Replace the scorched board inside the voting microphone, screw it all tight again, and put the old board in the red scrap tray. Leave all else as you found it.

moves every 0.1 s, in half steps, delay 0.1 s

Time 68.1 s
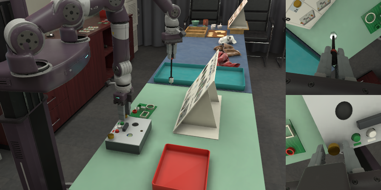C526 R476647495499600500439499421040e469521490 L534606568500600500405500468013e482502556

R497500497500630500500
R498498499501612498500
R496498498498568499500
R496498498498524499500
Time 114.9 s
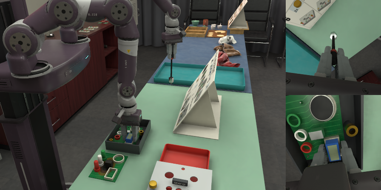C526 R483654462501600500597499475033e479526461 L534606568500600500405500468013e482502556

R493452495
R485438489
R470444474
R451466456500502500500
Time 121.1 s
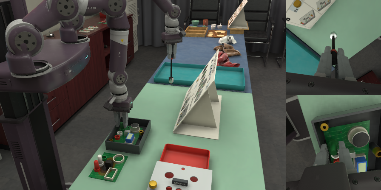C526 R474651483501600500597499474021e471524482 L534606568500600500405500468013e482503556

R497494497
R497474497
R498456495
R493450482
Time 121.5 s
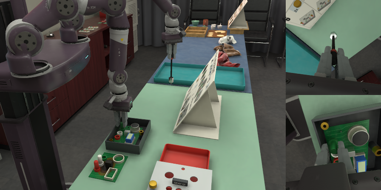C526 R474648483502600500597499474021e470519481 L534606568500600500405500468013e482503556

R485454463500500500507
R475472435
R468490411500502500500
R465498398
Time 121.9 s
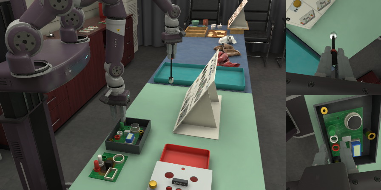C526 R470640473502600501597499474028e471513470 L534606568500600500405500468013e482503556

R464500396499502502500
R463500398
R464504400
R466516405497502501500
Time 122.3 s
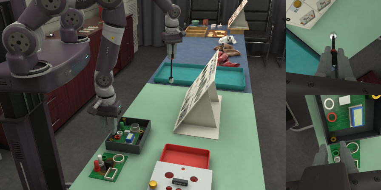C526 R463640451501600501596499473028e474515446 L534606568500600500405500468013e482503556

R469530415
R475536435e505544417 Le502504501
R484534456
R490520478
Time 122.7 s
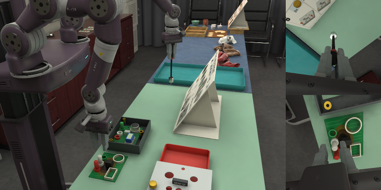C526 R458647434500600501596500472028e474523427 L534606567500600500405500468013e481503556

R494506493
R498500499
hold
R498502499
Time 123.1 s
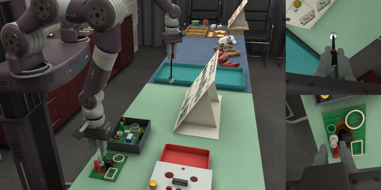C526 R457649433500600500596500472028e474524426 L534606568500600500405500468013e481503556

R498512499
R500522500
R500526500
R498524499
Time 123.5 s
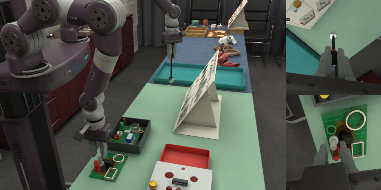C526 R458652433500600500596500472028e475528426 L534606567500600500405500468013e481503556

R498514499
hold
hold
R497498501501500498472
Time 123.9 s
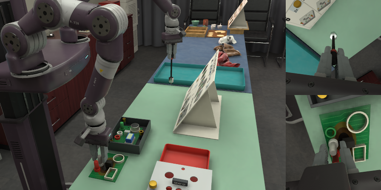C526 R457655432500600500596500472028e475530426 L534606568500600500405500468013e481503556

hold
hold
hold
R498496499
R498480499
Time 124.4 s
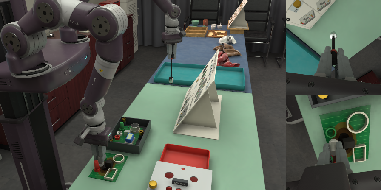C526 R457655433501600500596499472014e475530426 L534606568500600500405500468013e481503556

R498460499
R497436501
R500424506
R505440528
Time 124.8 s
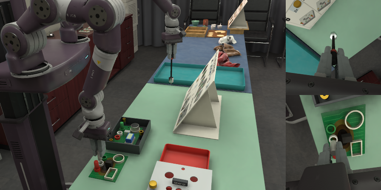C526 R458644433501600500596499472014e472517428 L534606567500600500405500468013e481503556

R515464552
R525484576500498500500
R529496590
R531500596
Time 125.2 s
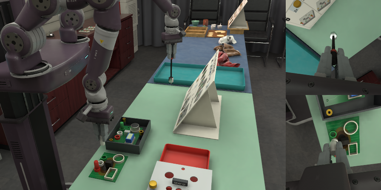C526 R462638446501600499596499473014e473512448 L534606567500600500405500468013e481503556

R530500598503498499500
R531500596
R529502590
R522518570
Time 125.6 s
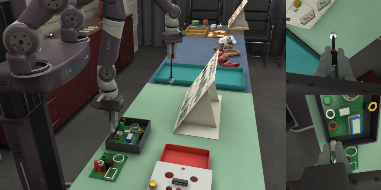C526 R469638467502600499596498474014e470511470 L534606568500600500405500468013e481503556

R515534546
R508542523503498499500
R501540507
R498526499
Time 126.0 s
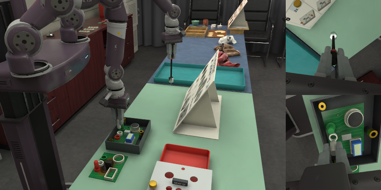C526 R472645476502600500597498474014e472519475 L534606568500600500405500468013e481503556

hold
R498498499500500500500
hold
hold
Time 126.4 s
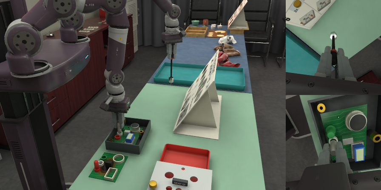C526 R472647476502600501597499474014e472520476 L534606568500600500405500468013e481503556

R499502497
R499504497
R498508499
R498512499
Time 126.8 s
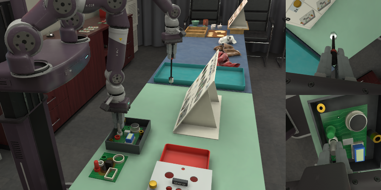C526 R472648476502600501597499474014e473521476 L534606568500600500405500468013e481503556

R498514499
R498512499
R498506499
R499502497
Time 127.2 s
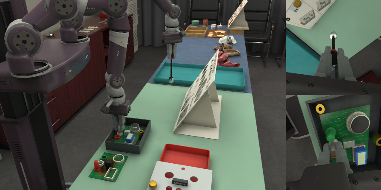C526 R472651476502600501597498474014e473524476 L534606568500600500405500468013e481503556

hold
hold
R498500499500500500510
R498500499500500500507
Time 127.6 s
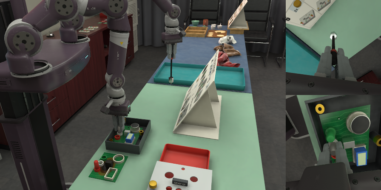C526 R472651476501600501597499474020e474524476 L534606568500600500405500468013e481503556

R498494499
R498474499
R496456494
R491450481
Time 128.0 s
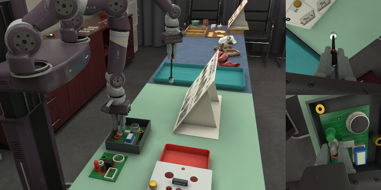C526 R472648476501600501597499475021e472519475 L534606568500600500405500468013e481503556

R486454461500502500507
R478472434
R468490411
R463498398499502502500
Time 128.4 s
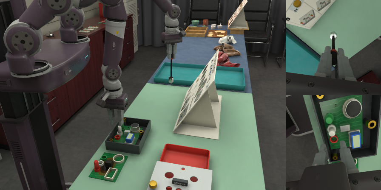C526 R469640465502600501596499474028e473513463 L534606568500600500405500468013e481503556

R462500395
R463500398
R462504399
R464518405498502499500e493526382 Le500504500
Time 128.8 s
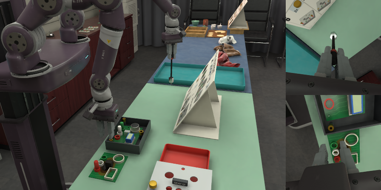C526 R461640443501600501596499473028e473515437 L534606568500600500405500468013e481503556

R469532415
R477536436
R483534458
R490522478
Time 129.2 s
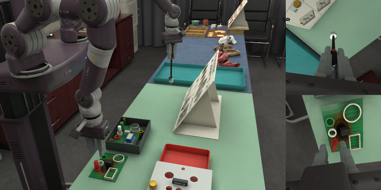C526 R456647427501600501596499472028e470523418 L534606567500600500405500468013e481503556

hold
hold
hold
R500510500
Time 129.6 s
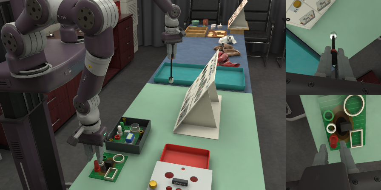C526 R455649425501600500596499472028e470524417 L534606568500600500405500468013e481503556

R500522500
R498526499499500502500
R498524499
R497514501
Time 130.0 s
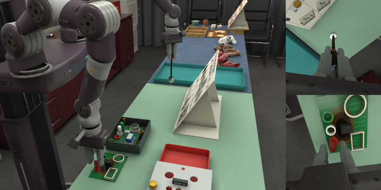C526 R455654425500600500596500472028e471529417 L534606567500600500405500468013e481503556

hold
hold
R497498501500500500472
hold
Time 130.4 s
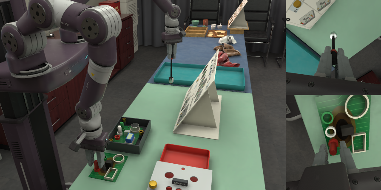C526 R455655425500600500596500472016e471530417 L534606568500600500405500468013e481503556

R498500499
hold
R498496499
R498480499
R498460499
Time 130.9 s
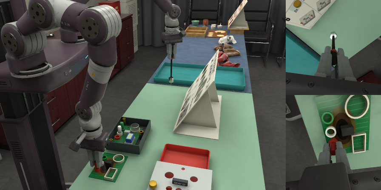C526 R455654425500600500596500472014e471528417 L534606567500600500405500468013e481503556

R499436502
R501424509
R507440529500500500500
R516464550
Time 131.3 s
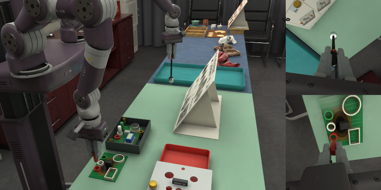C526 R456641427501600499596499472014e469514423 L534606567500600500405500468013e481503556

R525484574
R531496591503498499500
R532500598
R530500598503498499500
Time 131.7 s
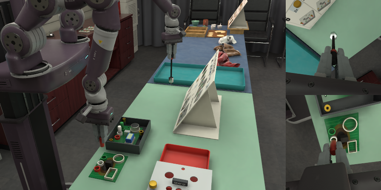C526 R462638444501600499596499472014e473511446 L534606568500600500405500468013e481503556

R531500596503498499500
R529502590503498499500
R524516571
R517534546
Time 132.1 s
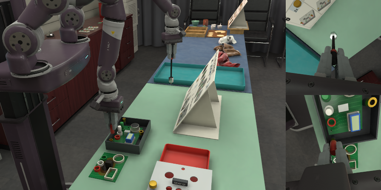C526 R468638464501600499596499474014e472512466 L534606568500600500405500468013e481503556

R508542523
R501542507
R500526500
hold
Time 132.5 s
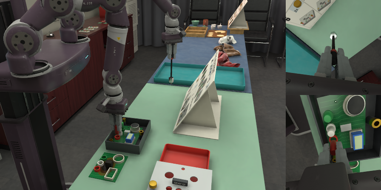C526 R470647468501600500596499474014e474520469 L534606568500600500405500468013e481503555

hold
hold
R496500498
R496504498
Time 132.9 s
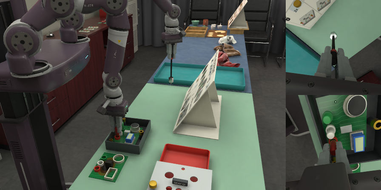C526 R470647468501600500596499474014e474520469 L534606568500600500405500468013e481503556

R496510498
R498512499
R498512499
R498512499
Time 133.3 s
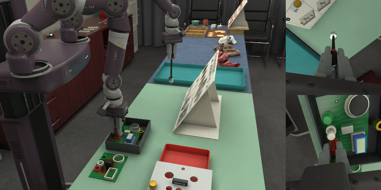C526 R470650468501600500596499474014e475523470 L534606568500600500405500468013e481503556

R499508497
hold
hold
R498500499500498500510
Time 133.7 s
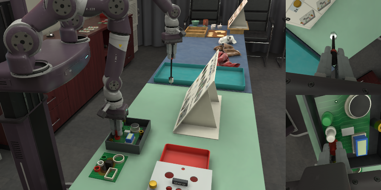C526 R470651468501600500596499474014e475524469 L534606568500600500405500468013e481503556

R498500499500498500507
R496496498
R496476498
R500456496
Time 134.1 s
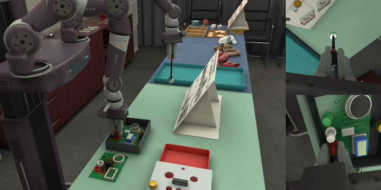C526 R470651468501600500597499474021e475522469 L534606568500600500405500468013e481503556

R509448484
R521454470500502500540
R540472447500502500540
R554490429500500500520
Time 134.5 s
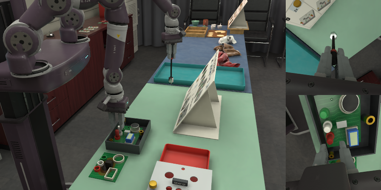C526 R473641464501600500596499474058e474513461 L534606568500600500405500468013e481503556

R558498425
R556498428
R550498439
R541498450
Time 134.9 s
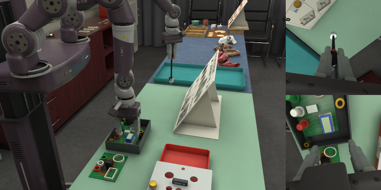C526 R485640448501600500597499474062e476514447 L534606567500600500405500468013e481503556

R536498456500502500500
R532498459
R538498451
R550498432
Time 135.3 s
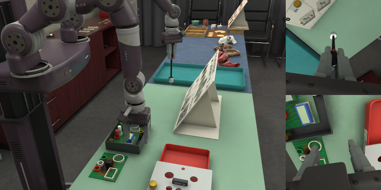C526 R494640439501600500596500473062e477515439 L534606568500600500405500468013e481503556

R560500419
R564500414
R566498415
R565498417498502499500
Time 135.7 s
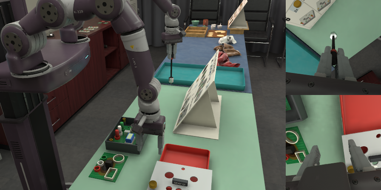C526 R507640422500600501596500473062e478520428 L534606567500600500405500468013e481503556

R564502416
R562508420
R554514429
R542520446
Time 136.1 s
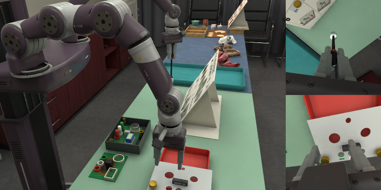C526 R521641405500600500596500472062e479532419 L534606568500600500405500468013e481503556

R527518468
R510508487
R501500498
hold
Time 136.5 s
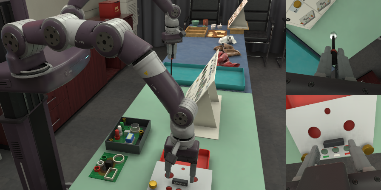C526 R526645398500600500596500472062e479539417 L534606567500600500405500468013e481503556

hold
hold
R497512501
R499524502
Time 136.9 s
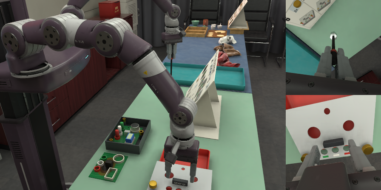C526 R526645399501600500596499472062e479539417 L534606567500600500405500468013e481503556

R499530502
R500526500
R498514499
R497504501501500498460
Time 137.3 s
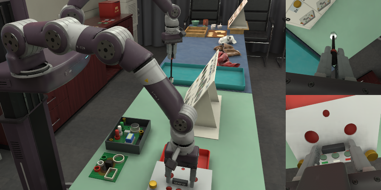C526 R526651399500600500596500472062e479545417 L534606567500600500405500468013e481503556

R497498501501500498460
R497496501500500500460
R498496499500500500490
R498494499500500500490
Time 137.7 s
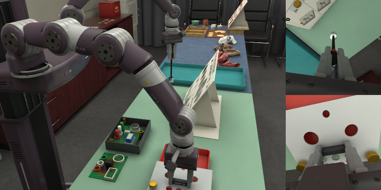C526 R526651399501600500596499472047e479545417 L534606567500600500405500468013e481503556

R498478499500500500490
R497456501
R493438506500504500500
R487430516500510500500
